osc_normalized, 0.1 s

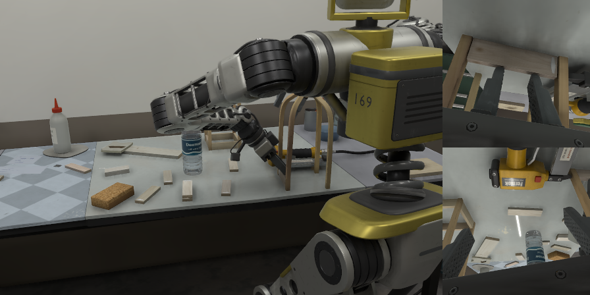R 538 -131 180, 12 44 -89, -99 10 -9, 110. L 382 -32 44, -23 -61 -76, 94 -35 0, 30. Base. Camera -669 630 539, 87 -38 -33, -41 -91 -2

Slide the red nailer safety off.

[0.009, 0.038, -0.144, 0.004, 0.065, -0.095, -1.00, 0.000, 0.000, 0.000, 0.000, 0.000, 0.000, 0.45, 0.000, 0.000, 0.000]
